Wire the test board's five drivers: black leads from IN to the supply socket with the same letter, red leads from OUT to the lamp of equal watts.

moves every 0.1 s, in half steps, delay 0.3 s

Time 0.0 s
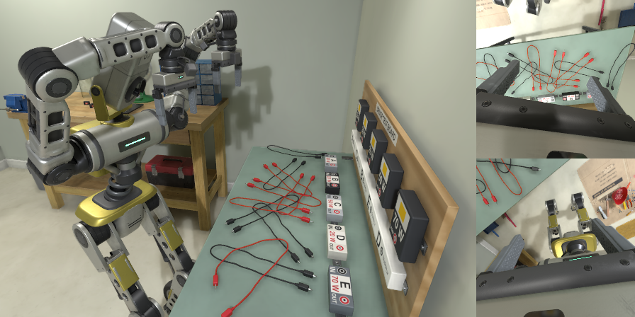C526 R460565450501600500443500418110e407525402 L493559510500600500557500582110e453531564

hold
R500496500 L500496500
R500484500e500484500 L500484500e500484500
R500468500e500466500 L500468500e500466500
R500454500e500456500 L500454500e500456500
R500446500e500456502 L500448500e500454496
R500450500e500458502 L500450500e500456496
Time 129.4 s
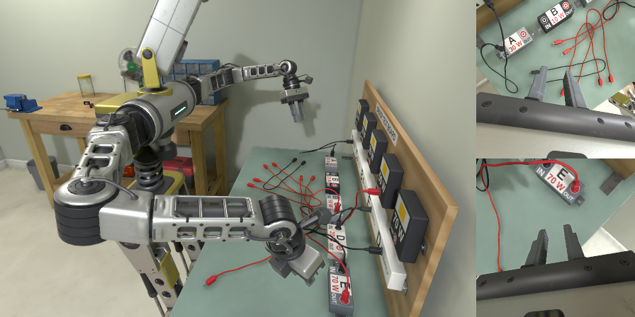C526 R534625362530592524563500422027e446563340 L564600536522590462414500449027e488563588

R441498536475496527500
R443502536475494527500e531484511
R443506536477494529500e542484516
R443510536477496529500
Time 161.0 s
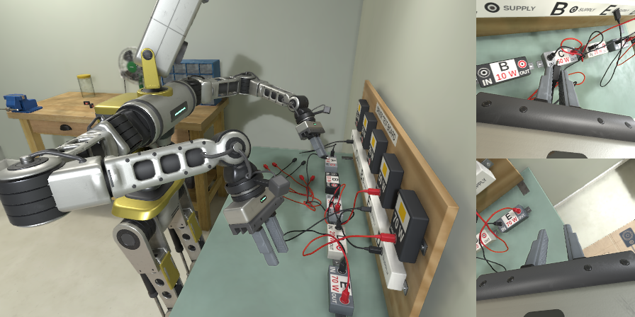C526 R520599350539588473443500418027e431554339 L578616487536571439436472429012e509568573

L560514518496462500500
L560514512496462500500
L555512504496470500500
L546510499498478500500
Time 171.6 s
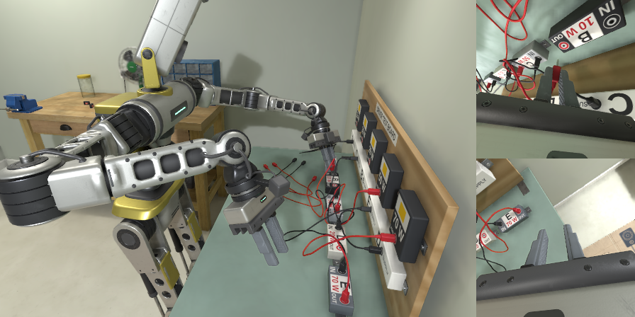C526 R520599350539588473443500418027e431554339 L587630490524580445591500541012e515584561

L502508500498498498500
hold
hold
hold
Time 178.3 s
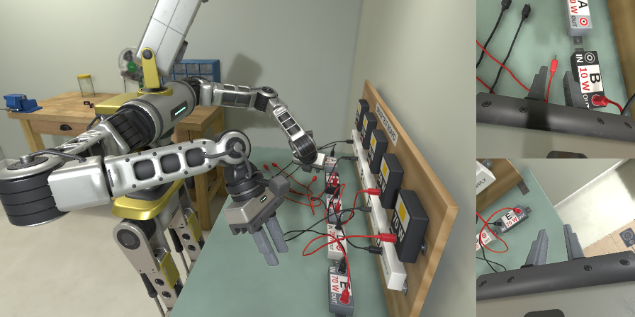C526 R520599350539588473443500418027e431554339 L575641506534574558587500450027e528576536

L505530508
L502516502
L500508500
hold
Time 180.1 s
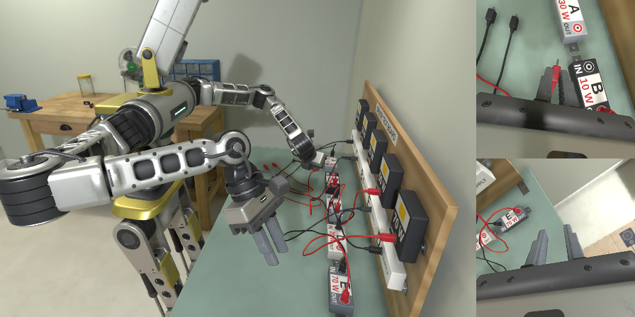C526 R520599350539588473443500418027e431554339 L578640513543574552577500437012e526576543

L514424515502538500500
L516424518500538500500
L516426522500536500500
L519428524500536500500
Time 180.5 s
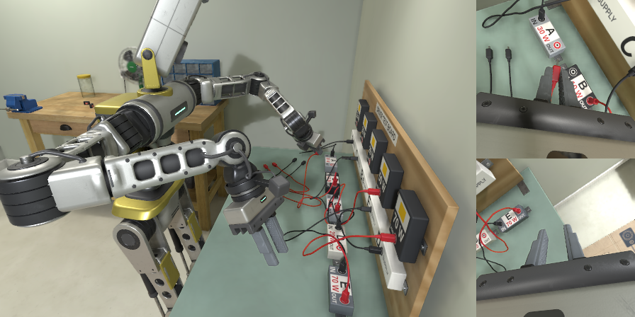C526 R520600350539588473443500418027e431554339 L581623515556574538556500417012e522565556

L523432526500538500500
L528438533500538500500
L532446541500538500500
L546468541500538500500
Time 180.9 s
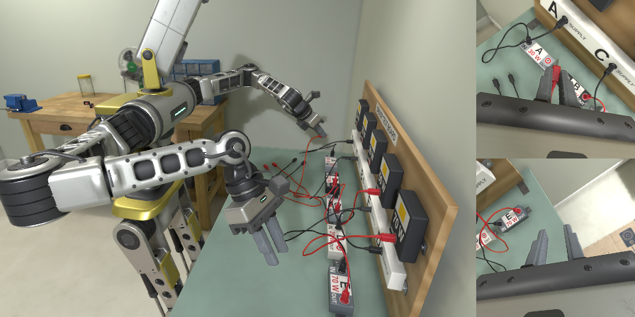C526 R520599350539588473443500418027e431554339 L585607520564574521531500405012e513559568

L558490538500538500500
L567504523500538500500e506498495
L569510507502536498500
L562510496502528498500
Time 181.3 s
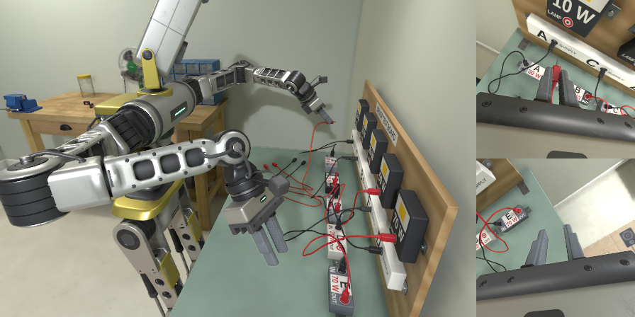C526 R520599350539588473443500418027e431554339 L595598529567574499499500400012e504558577

L547510491500518498500
L525506493500510500500
hold
hold
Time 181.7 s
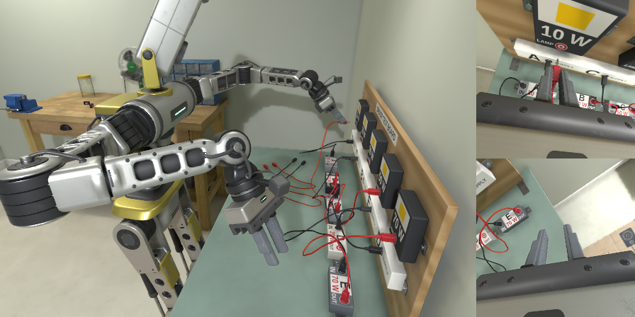C526 R520599350539588473443500418027e431554339 L607599530566573486479500402012e507558574

hold
hold
hold
L506500497500500498500
L512502497
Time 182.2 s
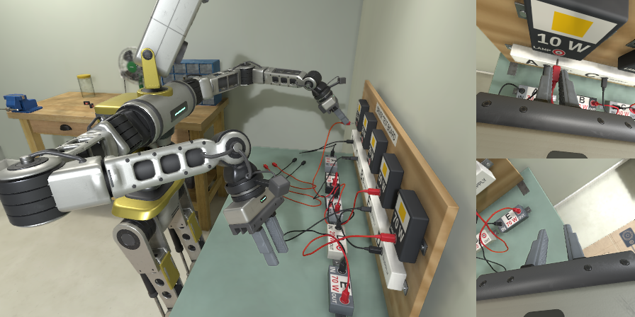C526 R520599350539588473443500418027e431554339 L609600529566574484476500403012e509558572

L514502497
L512500497
L510498497
L512500497
L520500496
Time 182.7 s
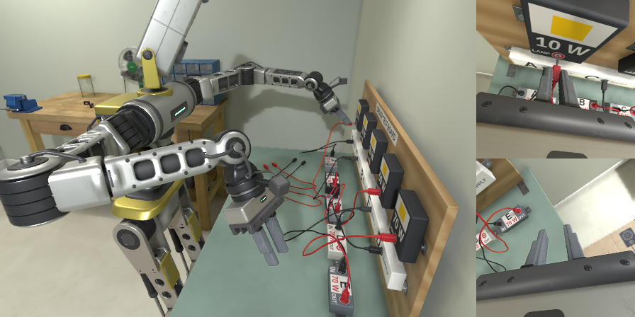C526 R520599350539588473443500418027e431554339 L611600529566573484476500403012e511558571

L527500493
L529500493
L525500493
L525500493
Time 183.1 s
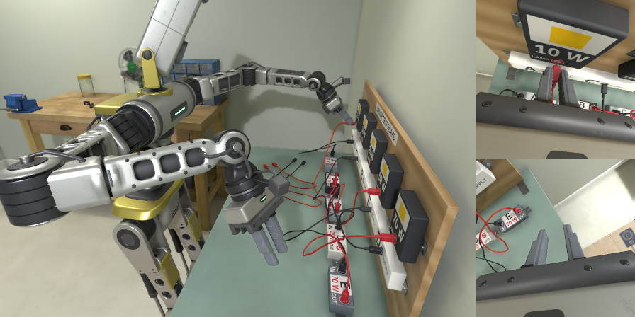C526 R520599350539588473443500418027e431554339 L614600528566573484476500403012e513558569

L523500494
L510502497
L498502500
L496502500
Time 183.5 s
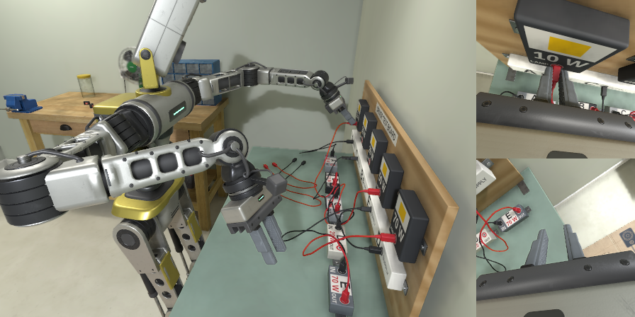C526 R519599350539588473443500418027e431554339 L615600528565575484476500403012e515558566

hold
L498500498
hold
L498500498500500500504
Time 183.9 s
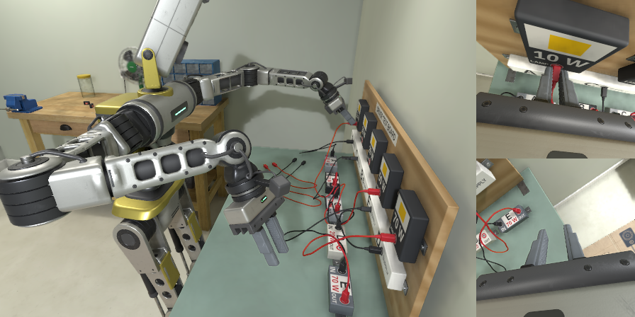C526 R520599350539588473443500418027e431554339 L615600528566573484476500403012e514559568

L502500498
L506500497500500502512
hold
L498498500
L473480507
L447464513500496498500
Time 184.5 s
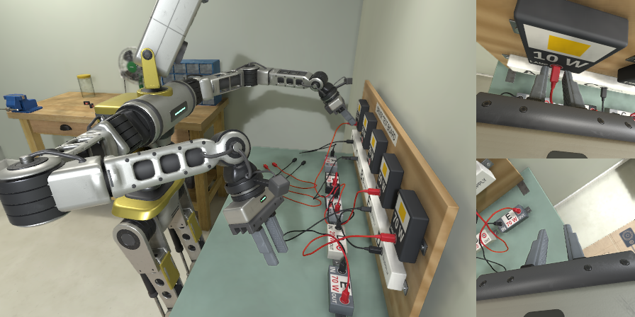C526 R520599350539588473443500418027e431554339 L616600528566573484477500403024e514559567

L436466519500484500500
L434480519500470502503
L433500517500464502500e469494527
L435520517500462500500e472496523
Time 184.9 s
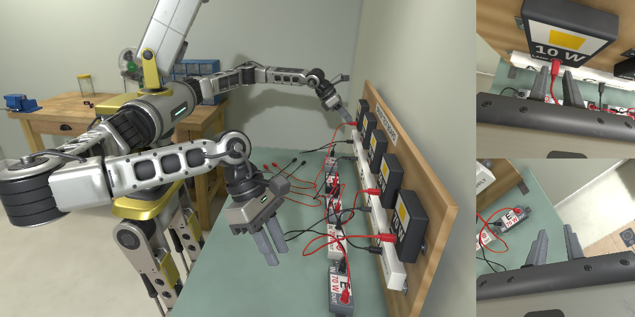C526 R520599350539588473443500418027e431554339 L610596529567573485478500402024e510557572

L442536518500462500500
L445546516500462502500
R500500500 L449552513500464502500
L453556513500464502500
